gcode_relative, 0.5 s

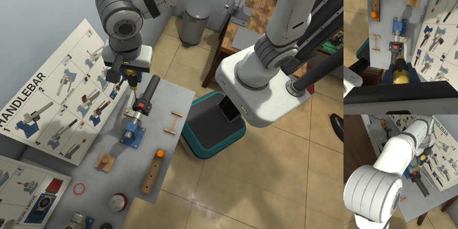R 571 -116 275, -6 -3 -100, 79 -62 -2, 31. Camera 685 174 745, -30 -26 -92, -85 52 13

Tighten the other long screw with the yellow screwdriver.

G91 G1 X-1.2 Y2.0 Z-0.1 A-0.6 B0.2 C-38.6 S0.0
